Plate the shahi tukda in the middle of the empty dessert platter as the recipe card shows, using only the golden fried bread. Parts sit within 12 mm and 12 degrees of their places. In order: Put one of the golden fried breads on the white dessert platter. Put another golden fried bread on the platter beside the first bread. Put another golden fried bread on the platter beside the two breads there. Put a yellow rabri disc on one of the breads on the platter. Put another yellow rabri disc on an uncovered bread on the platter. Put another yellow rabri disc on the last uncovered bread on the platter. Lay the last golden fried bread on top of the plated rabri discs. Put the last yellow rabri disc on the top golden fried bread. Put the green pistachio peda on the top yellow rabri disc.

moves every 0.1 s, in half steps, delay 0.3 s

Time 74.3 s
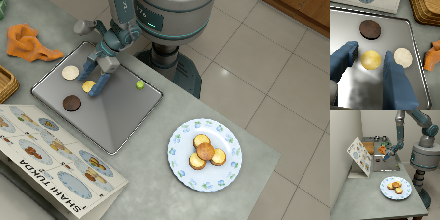C566 R444725376440573468444491583058e481584394

R502500501
R502498501500500500483
hold
hold
hold
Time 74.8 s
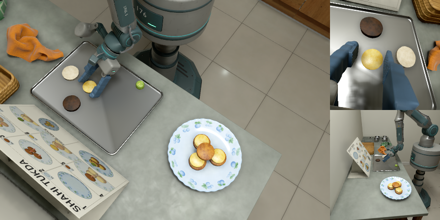C566 R444727376440573468444491583058e481586393

R499496502
R499490502
R500480503
R500466503
R502458501500500500497
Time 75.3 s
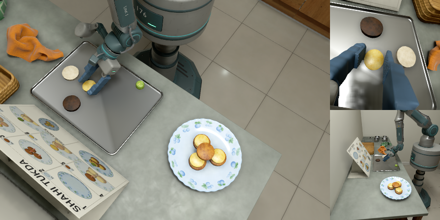C566 R444727376440573468444491583043e481586393

R500468503500500500496
R500486503498500499508
hold
R500500500500500500490
R502498501500500500510
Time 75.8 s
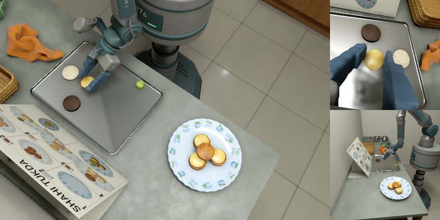C566 R444720376440573468444491583042e483579397

hold
R500496503500500500490
R500498503500500500490
hold
R500498503500500500510
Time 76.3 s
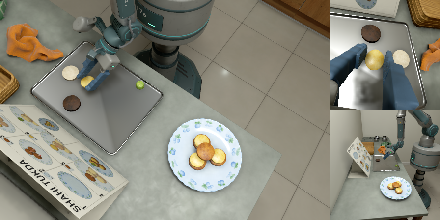C566 R444720376440573468444491583041e483578397

hold
R499500502500500500517
R500506503
R499514504
R498518506
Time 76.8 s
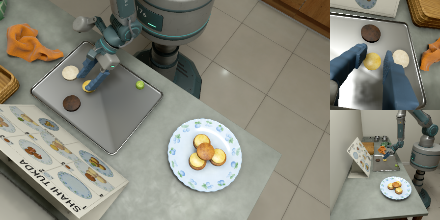C566 R444720376440573468444491583041e483578397

R498520506
R499520504
R502518501
R503512500
R503506500
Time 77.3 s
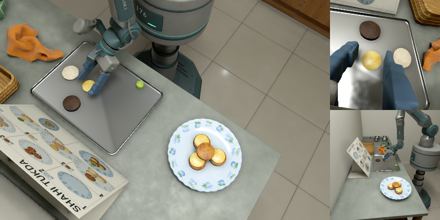C566 R444724377440574468444491583058e481582395

R503500500
hold
hold
R500498503499500502483
hold
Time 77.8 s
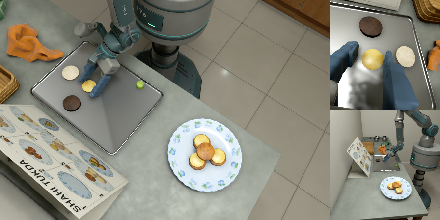C566 R444727376440573468444491583058e480586393

R500498503
hold
R499496502
R500490503
R500480503
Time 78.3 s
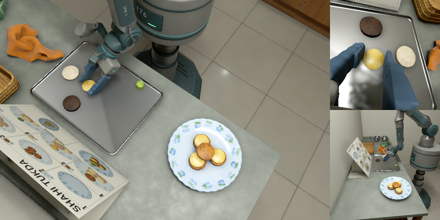C566 R444728376440573467444491583045e480586393

R502466501
R502458501
R500468503
hold
hold
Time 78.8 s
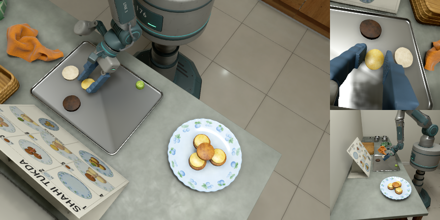C566 R444724376440573467444491583042e481583395

hold
R516488493500498500500
R533480481500492500500
R560472464500484500500
R579472449500478500500
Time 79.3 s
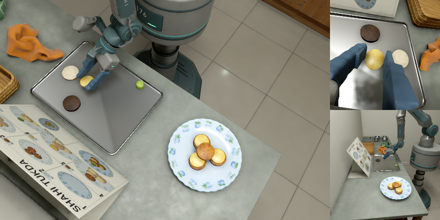C566 R444720376440573467444491583041e482579397

R596474438500474500500
R601480434500472500500
R603482434500470500500
R602484435499470498500
R602484436499472498500
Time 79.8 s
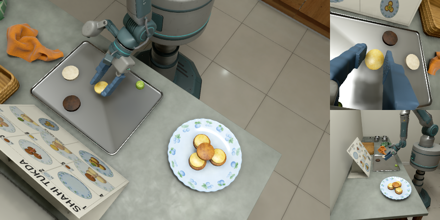C566 R460715366445573459433491574041e496573396

R602486436499472498500
R601488436499474498500
R601488435499474498500
R602490435500476500500
R603490435500476500500
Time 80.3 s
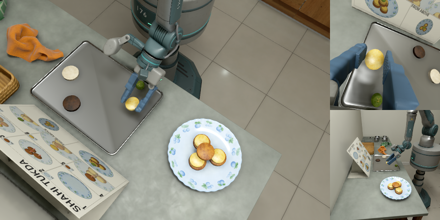C566 R486711349456573447417490555041e514570396

R602492437499476498500
R602492438499478498500
R601496439499480498500
R604500438499480498500
R599506439500480498500
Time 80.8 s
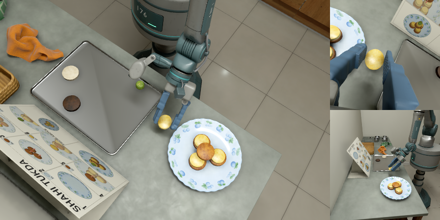C566 R512710332468573440407490536041e529571396

R591512444500482500500
R569518459498488500500
R543522475498492498500
R519514490
hold
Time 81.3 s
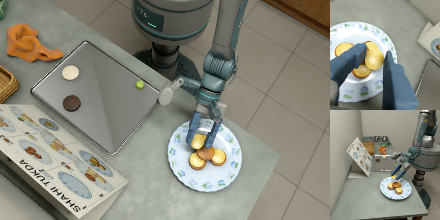C566 R537711316479573436403490521041e541576393

hold
hold
hold
hold
hold
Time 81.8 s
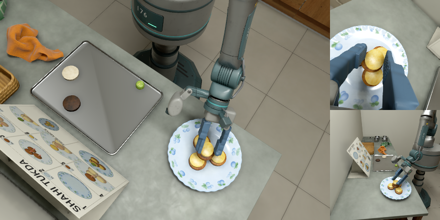C566 R543715313482573434402491517041e544580391

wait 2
R498508504
R498518504
R498520504
R500512504
R500504504
R500502502500500500513
hold
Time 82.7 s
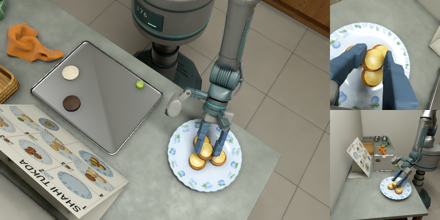C566 R543718313482573434402491517041e544583390

hold
hold
hold
hold
R498492504
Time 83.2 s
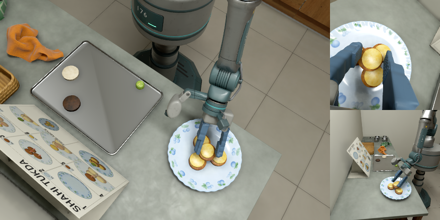C566 R543719313482573434402491517055e544584389

R498488504
R496490502
R494494501500500500516
hold
hold
hold
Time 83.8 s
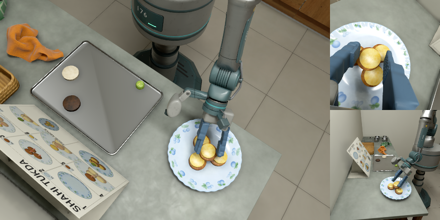C566 R543718313482573434402491517054e544583390

hold
R498504504
R498512504
R500514502
R500508502
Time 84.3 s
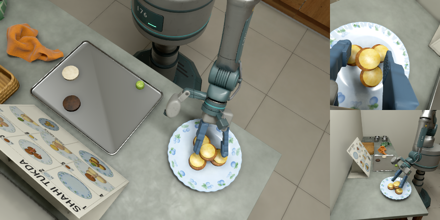C566 R542718313482573434402491517070e543583389

R500502502
hold
hold
R500496502500500500496
hold
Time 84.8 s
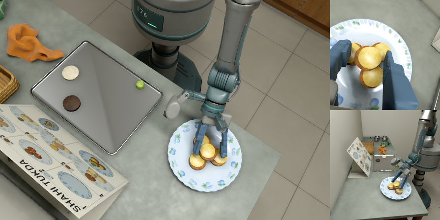C566 R542721313482573434402491517070e544585388

hold
hold
R498498502500500500494
hold
R500496504500500500494
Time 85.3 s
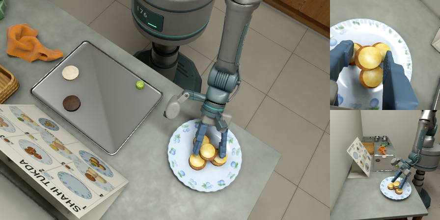C566 R542721313482573435402491517066e544585388

R500496504
R500496502500500500508
hold
hold
hold
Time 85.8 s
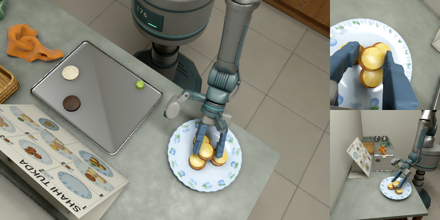C566 R542721313482574435402491517056e544585388

hold
hold
R496482504
R495466507
R489454513498502500500
R480456526500506500478
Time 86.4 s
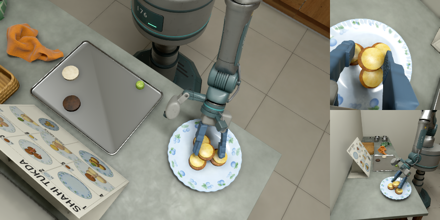C566 R542721313482574435402491517064e544585388

R465464548500512500500
R447476568500518500500
R435488584500522500500
R430496589500526500500
R428500593502530502500
